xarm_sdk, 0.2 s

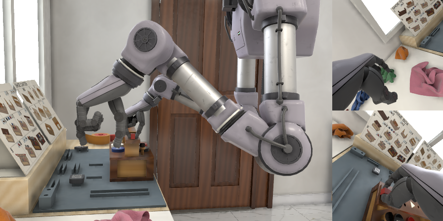R 425 -276 195, 4 -4 -100, 100 3 4, 4, tips 15 32 124, 21 56 125, 5 45 63, -12 43 56, -28 40 51. L 380 300 294, 0 0 -100, -100 0 0, 38, tips 15 -10 124, 24 -82 125, 5 -44 74, -11 -40 66, -27 -38 59. Base. Camera 182 959 438, 9 -99 -12, -100 -10 2
right.set_servo_cartesian([424.8, -275.9, 195.2, 177.7, 2.4, 91.6])
right.set_gripper_position(34)
right.move_thumb(15.3, 31.7, 123.8)
right.move_index(21.3, 56.4, 125.2)
right.move_middle(5.0, 44.8, 62.8)
right.move_ring(-11.8, 43.1, 55.6)
right.move_little(-27.7, 39.8, 51.0)
left.set_servo_cartesian([379.7, 300.4, 293.8, -179.8, 0.1, -90.1])
left.set_gripper_position(335)
left.move_thumb(14.8, -10.2, 124.0)
left.move_index(23.7, -82.4, 125.5)
left.move_middle(5.0, -43.7, 74.2)
left.move_ring(-11.3, -39.9, 65.9)
left.move_little(-27.1, -37.7, 59.5)
base.move(0.0, 0.0, 0.0)

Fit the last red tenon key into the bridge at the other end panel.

right.set_servo_cartesian([426.1, -282.3, 195.2, 177.5, 5.6, 91.6])
right.set_gripper_position(0)
right.move_thumb(18.6, 47.9, 118.7)
right.move_index(20.3, 40.6, 118.5)
right.move_middle(5.0, 44.6, 63.3)
right.move_ring(-11.6, 43.2, 55.6)
right.move_little(-27.5, 39.9, 50.9)
left.set_servo_cartesian([379.8, 300.3, 293.8, -179.8, 0.1, -90.1])
left.set_gripper_position(337)
left.move_thumb(14.2, -9.9, 124.0)
left.move_index(24.1, -82.0, 125.3)
left.move_middle(5.0, -43.7, 74.3)
left.move_ring(-11.5, -40.3, 65.1)
left.move_little(-27.1, -37.9, 59.3)
base.move(0.1, -0.1, 0.0)
